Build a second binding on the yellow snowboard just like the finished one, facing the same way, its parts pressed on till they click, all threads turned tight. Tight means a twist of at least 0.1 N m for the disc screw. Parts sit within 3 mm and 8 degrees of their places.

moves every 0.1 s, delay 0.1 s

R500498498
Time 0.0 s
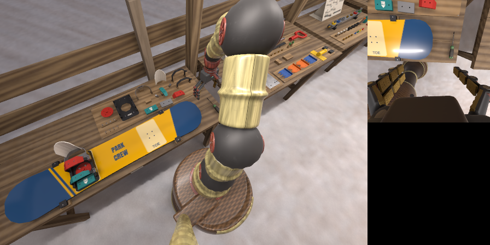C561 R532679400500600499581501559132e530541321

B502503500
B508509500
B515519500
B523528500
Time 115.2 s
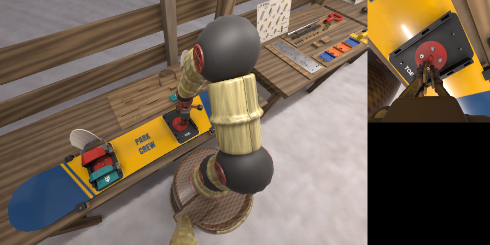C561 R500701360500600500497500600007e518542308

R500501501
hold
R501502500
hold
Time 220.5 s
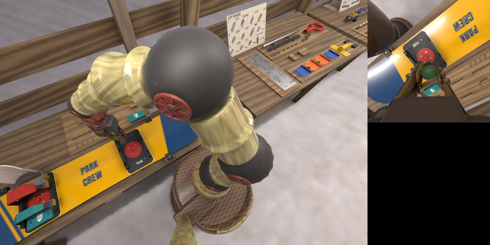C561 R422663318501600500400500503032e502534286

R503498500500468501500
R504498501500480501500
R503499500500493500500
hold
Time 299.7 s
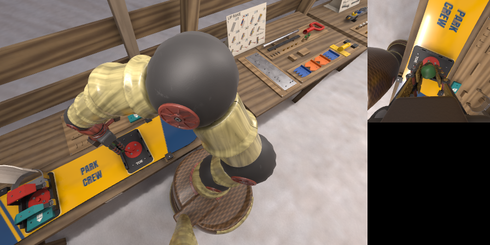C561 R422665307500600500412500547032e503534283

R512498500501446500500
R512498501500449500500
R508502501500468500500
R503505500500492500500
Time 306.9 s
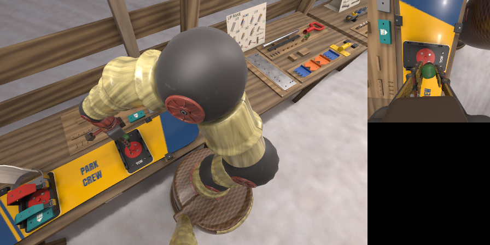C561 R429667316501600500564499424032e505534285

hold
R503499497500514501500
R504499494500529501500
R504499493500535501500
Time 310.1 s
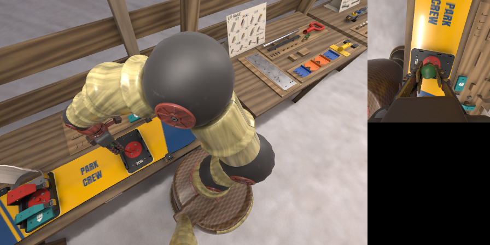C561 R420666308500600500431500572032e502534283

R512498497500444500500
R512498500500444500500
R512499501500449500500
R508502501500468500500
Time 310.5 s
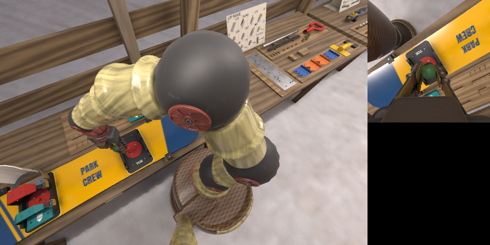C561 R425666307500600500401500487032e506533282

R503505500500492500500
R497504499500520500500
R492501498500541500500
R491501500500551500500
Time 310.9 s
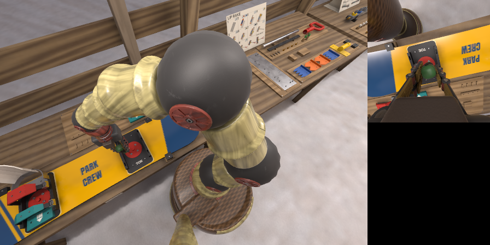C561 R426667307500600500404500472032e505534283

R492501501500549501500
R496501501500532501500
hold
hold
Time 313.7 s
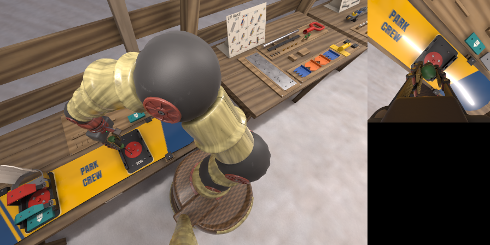C561 R419667314501600500529500596032e498536286

hold
hold
R503501503499515501500
R504501505499530501500
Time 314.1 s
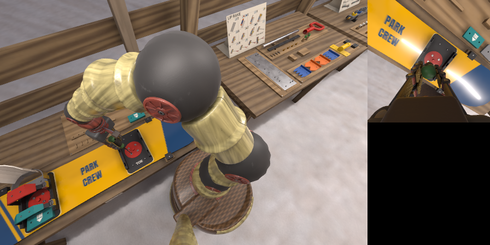C561 R419667315501600501536499593032e498536286

R506501505500535501500
R507501504500533501500
R505501502500522501500
hold
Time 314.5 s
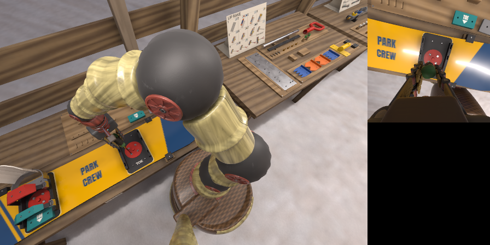C561 R420667317500600500573500568032e499535286

R502499500
hold
R503499500500503500500
R505499501500515500500
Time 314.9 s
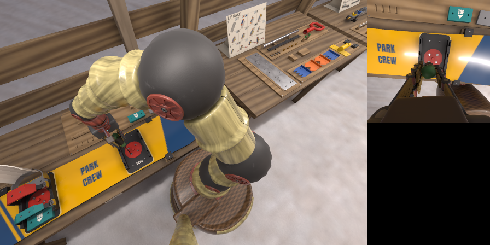C561 R421667317500600500578500563032e500535287

R507499503500527499500
R508499503500533499500
R508499502500532499500
R506499500500521499500
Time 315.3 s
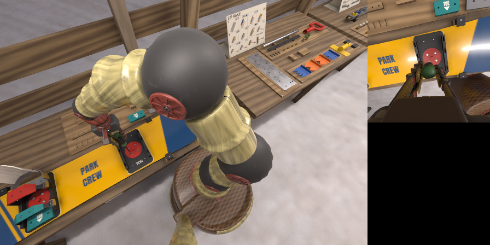C561 R422667318500600500594500533032e501535287

hold
hold
hold
R505499500500515500500
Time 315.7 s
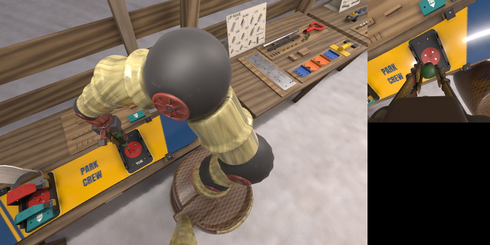C561 R423667318500600500599500516032e501535286

R508499500500529500500
R509499499500535500500
R508499499499534500500
R505499499499522500500
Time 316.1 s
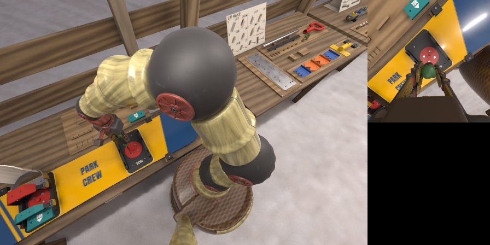C561 R425667318500600500598500483032e503534286

hold
hold
R501499500500502500500
hold
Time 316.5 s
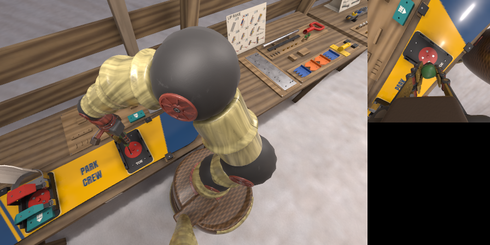C561 R426667318500600500594500465032e503534286

hold
R501498500500498500500
R500496500500496500500
R500491500500496500500
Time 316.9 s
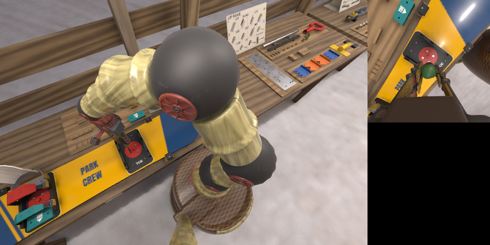C561 R426667318501600500594499466032e503534286

R501485500
R503478500500500501500
R507474503500502501500
R519479511501509501500
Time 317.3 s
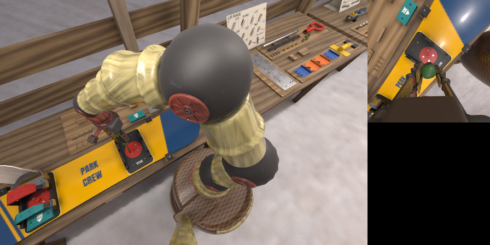C561 R427661318500600500595500468032e507533284

R531488520502516502500
R539495526502520503500
R542497527502521503500
R542499527503522503500
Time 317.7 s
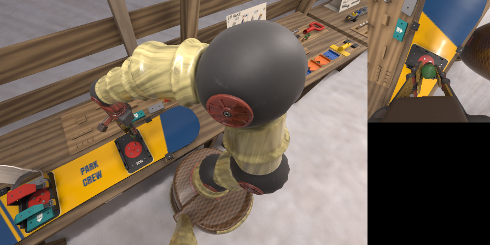C561 R439657327496600502584504447032e517531282

R542499526503522502500
R542499526503522502500
R543499527503521503500
R543499528503521503500
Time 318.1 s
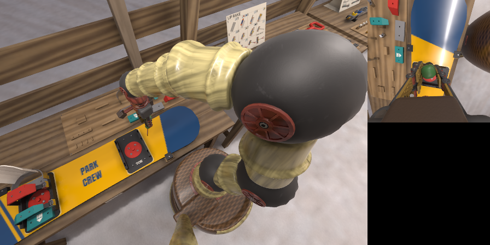C561 R457657338493599507563510423032e527530277

R543499528502522503500
R542499527502522504500
R542499527502521504500
R543499527502521504500
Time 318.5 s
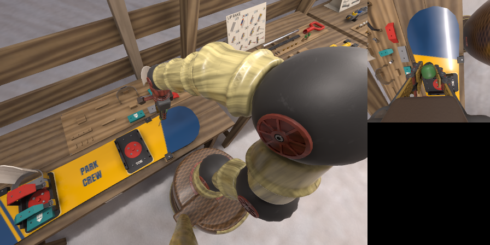C561 R474657350489599512534515407032e531530271

R543499528502522504500
R543499527502522504500
R543499527501521505500
R543499527501521505500
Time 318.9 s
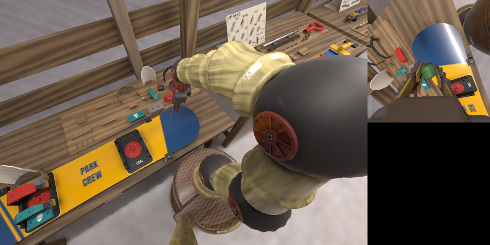C561 R492657362486597517502518402032e531531269

R543499527501521505500
R543499527501521505500
R543499528501521506500
R542499528500521506500
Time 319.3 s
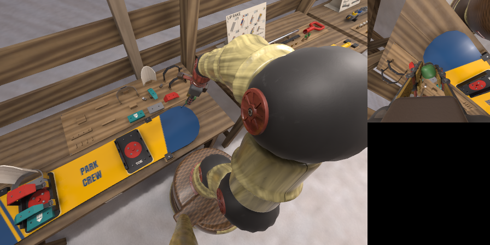C561 R509657374483596522470517406032e529531272

R542500527500521507500
R542499527500521507500
R543499526500521507500
R542501526500521507500
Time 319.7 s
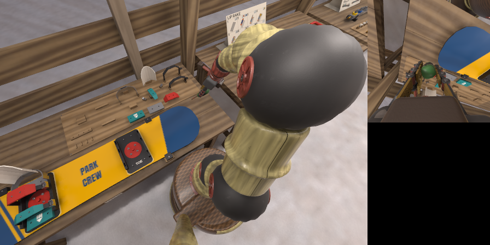C561 R524657384480594527445512418032e529531281

R540503525500520507500
R535506522500517506500
R528510518500514504500
R521515513500511503500
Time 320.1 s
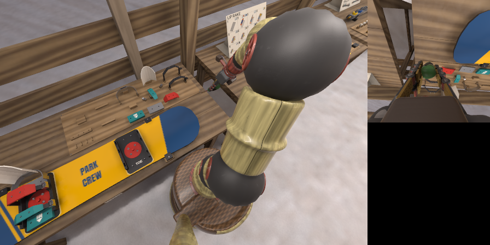C561 R541659395478592531423503436032e533533292

R515519509500508503500
R508523505501504501500
R504525501501502500500
R501526498
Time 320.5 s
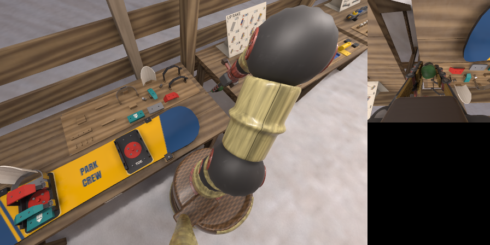C561 R548667399478592534416500446032e537536300

R500526497
R504524493498500498500
R508523486494500496500
R511521480491500494500
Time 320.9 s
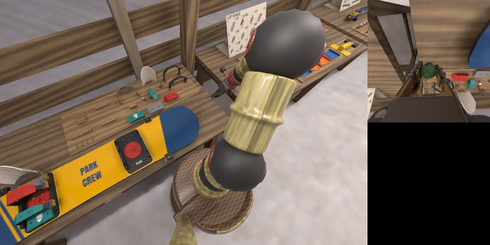C561 R549681398480593532415500447032e540540307

R513521476489500493500
R514525475487500492500
R513528478486500491500
R511530481487500491500
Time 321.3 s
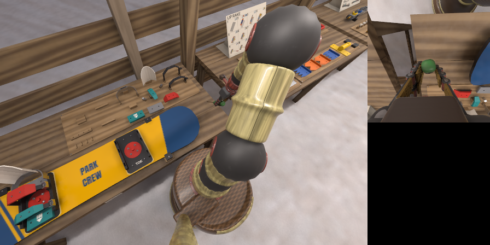C561 R554689390487597519416499446033e542541313

R509530484488500492500
R506527487491500494500
R504522490493500496500
R503517492496500497500
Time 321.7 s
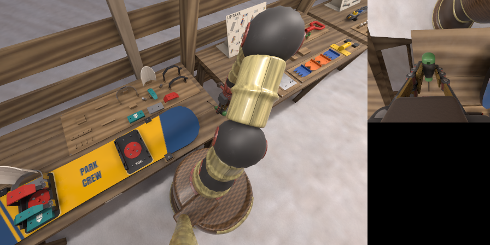C561 R558702383497600503415499447031e543546324

R502515494
R501514495
R501513496
R501508496
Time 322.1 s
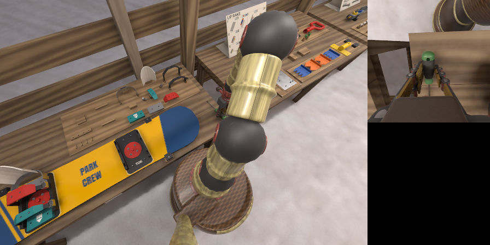C561 R559710381500600500415500447031e545550329

hold
R500498499500500499490
hold
hold
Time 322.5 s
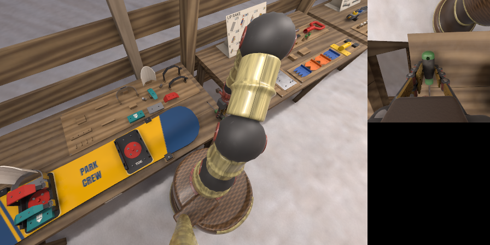C561 R560712380500600500415500447031e545552330

hold
hold
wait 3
R499498498
R498498497
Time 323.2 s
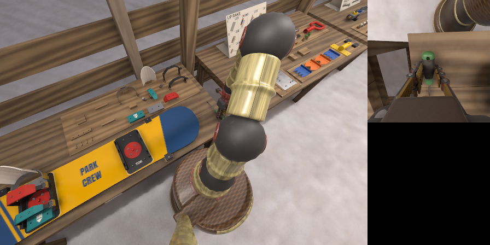C561 R560712380500600500415500447030e545552330

Re499505497
hold
Re500505499
hold
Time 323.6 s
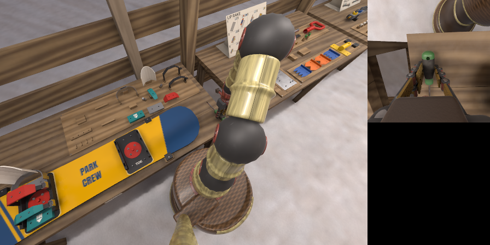C561 R559712380500600500415500447030e545552330

hold
R500499499500500500517
hold
hold
hold
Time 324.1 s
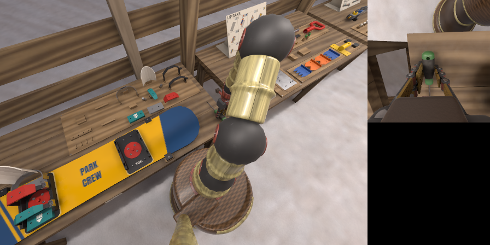C561 R559712380500600500415500447030e545552329

hold
hold
hold
hold
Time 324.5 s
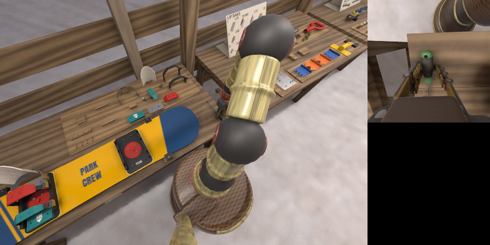C561 R559712380500600500415500447047e545552329

hold
hold
R500486499
R499472499
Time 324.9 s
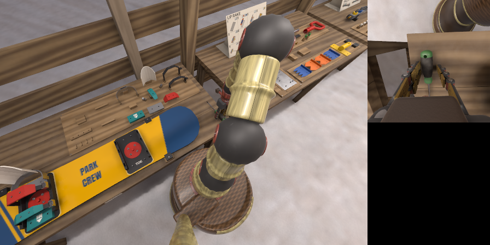C561 R559712380500600500415500447048e545552329

R497460499500497500500
R493457498500493500527
R484464498500485500500
R474475499499476500500
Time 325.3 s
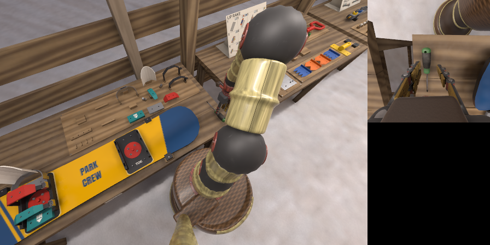C561 R557695380500600500420501441048e541544320

R465485499499467500500
R460490499500461501500
R457495498500459501500
R457498498500459501500
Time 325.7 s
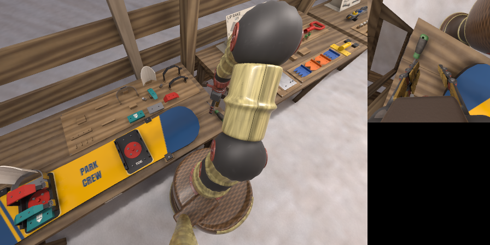C561 R542690380500600500459500409059e534540314

R457500498499458501500
R457500498500458501500
R456500498500459501500
R456500497500459500500
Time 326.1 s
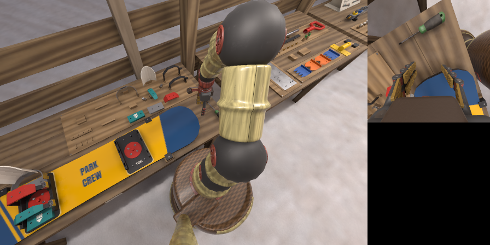C561 R526690380501600500512500401075e528540313

R456500498500458501500
R457500498500458501500
R457500499500459501500
R457500499500459501500
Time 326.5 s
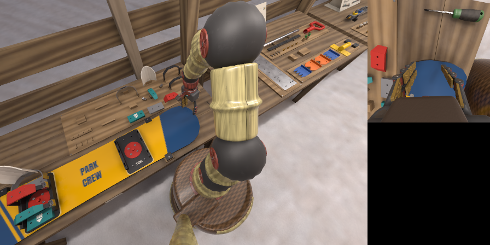C561 R505690379501600500573499432075e521540314

R457500499500458501500
R457500498500458501500
R456500499500459501500
R457500498500459501500
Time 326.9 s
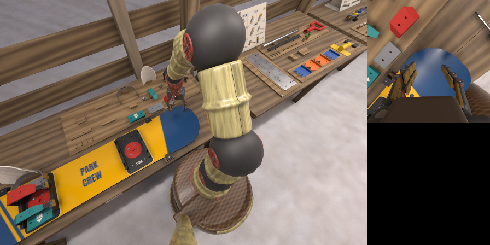C561 R489691379501600500598499480075e513542315

R457500499500458501500
R457500499500458501500
R457500499500459500500
R457500499500459500500
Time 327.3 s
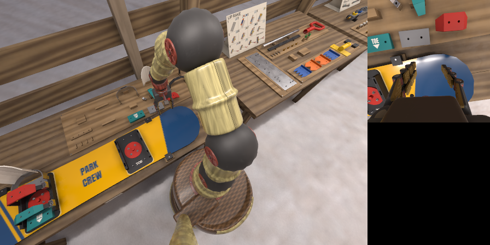C561 R468691378501600500588499548075e505544317

R458500499500459501500
R458500499499459501500
R458500499500459501500
R458500499500459501500
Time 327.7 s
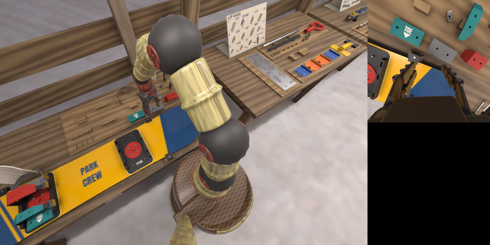C561 R449692378501600500544499590075e496547319

R458499499500459501500
R459499499500459501500
R460500499500460501500
R463500499500462501500
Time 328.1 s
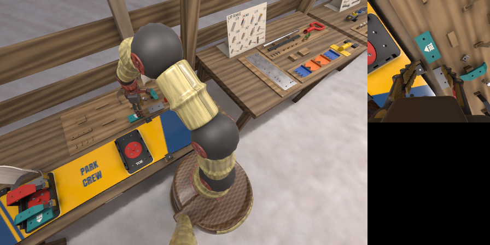C561 R433692378501600500491500600075e486552321

R472506499500472501500
R484512499500483501500
R495509500500492501500
R500501500
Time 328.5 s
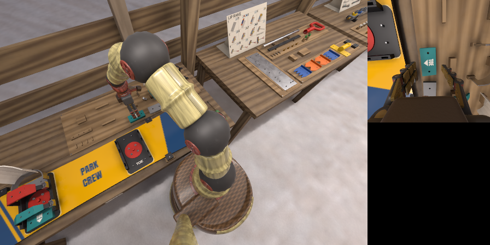C561 R420696377501600500449500586075e479557323

hold
hold
hold
hold
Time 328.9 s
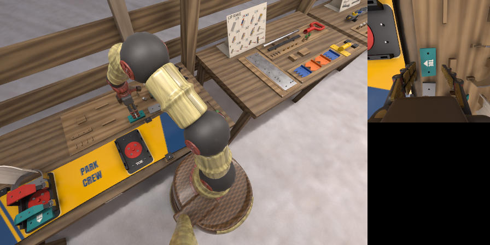C561 R420696377500600500449500586075e478557323

R501499501
R502498501
hold
R502498500
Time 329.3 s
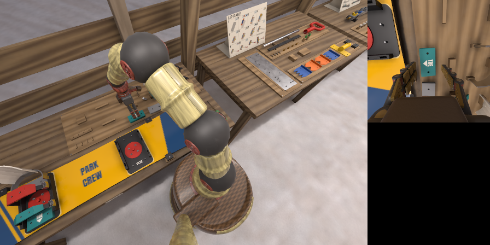C561 R420696378500600500449500586075e478557323

hold
hold
R501508499
R501517498
R501522498
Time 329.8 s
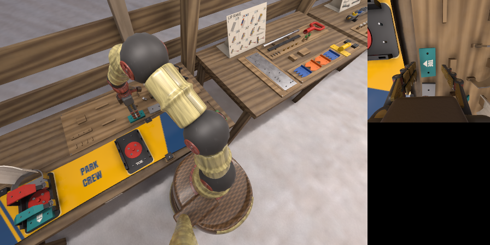C561 R420697378500600500449500586075e478558324

R501518499
R501515499
R501511499
R501506499
